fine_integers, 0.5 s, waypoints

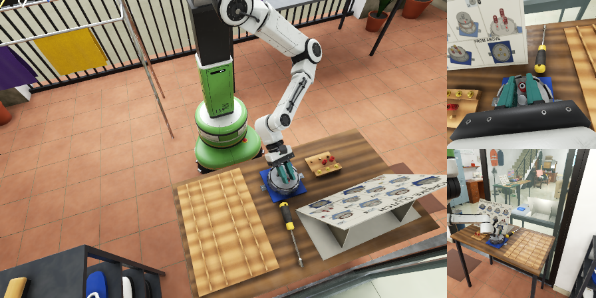R 752 76 81, 78 14 -62, 18 -98 0, 22. Base. Camera 1072 -222 884, -55 10 -83, 28 96 -7
75201,7635,8092,-27488,-2471,-13408,2227,0,0,0

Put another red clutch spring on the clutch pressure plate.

74959,8519,9810,-27488,-2472,-13398,2216,5,-40,-4
